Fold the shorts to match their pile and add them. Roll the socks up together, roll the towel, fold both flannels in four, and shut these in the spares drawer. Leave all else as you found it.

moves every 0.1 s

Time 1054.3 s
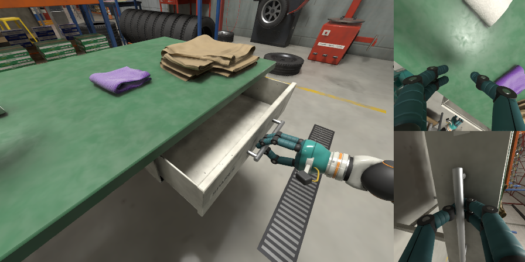C543 R549581317428528564479404518000t500495643i512501644m488501644e604532215 L413515297503600502495498600040t500530646i512472647m488472646e369437237 E500543

R520499485
R519498485i500489494
R519498485
R519499485
R519499486
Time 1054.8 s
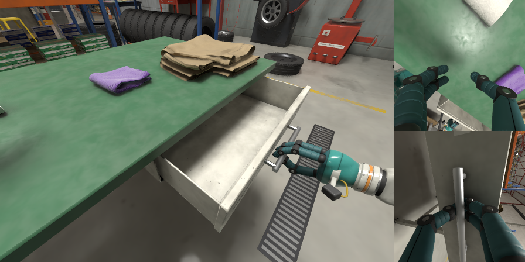C543 R558581309428528563479404518000t500495643i512501644m488501644e609530207 L413515297503600502495498600040t500530646i512472647m488472646e369437237 E500543

R518499486
R518499487
R517499487
R517499487
R516499488
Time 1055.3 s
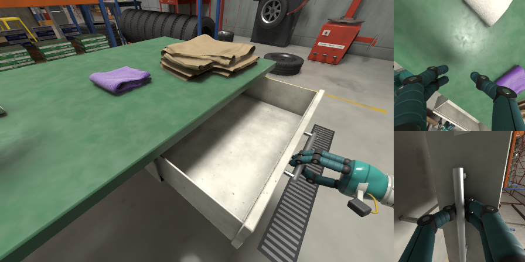C543 R565581302428528563479404518000t500495643i512501644m488501644e612528200 L413515297503600502495498600040t500530646i512472647m488472646e369437237 E500543

R515499489
R514499490
R513499491
R509499494
hold
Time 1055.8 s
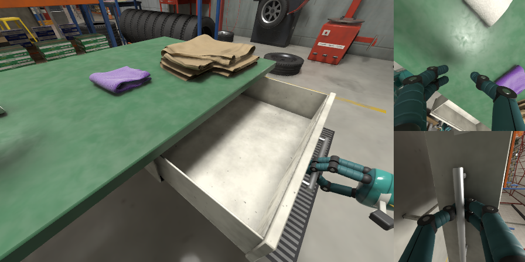C543 R571581298428528563479404518000t500496643i512501644m488501644e613527196 L413515297503600502495498600040t500530646i512472647m488472646e369437237 E500543

hold
hold
R506499496
R509499493
R511499491
